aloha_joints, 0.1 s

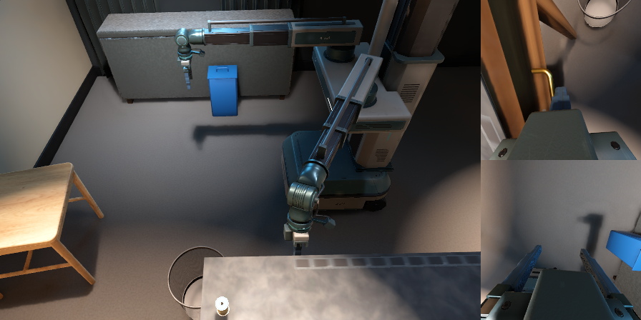R joints 0 153 189 0 -90 0, 793 -170 642, 0 0 -100, 0 -100 0, 80. L joints 60 126 132 -9 -74 -60, 377 819 654, 1 32 -95, -1 -95 -32, 0. Torso joints 391. Camera 528 1228 1551, 1 -68 -73, -100 1 -2
[1.055, 0.126, 0.132, -0.160, -1.283, -1.041, 0.00, 0.000, 0.153, 0.189, 0.000, -1.572, 0.000, 1.00, 0.391]

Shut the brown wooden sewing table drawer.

[1.056, 0.127, 0.133, -0.160, -1.285, -1.042, 0.01, 0.000, 0.153, 0.189, 0.000, -1.572, 0.000, 1.00, 0.391]
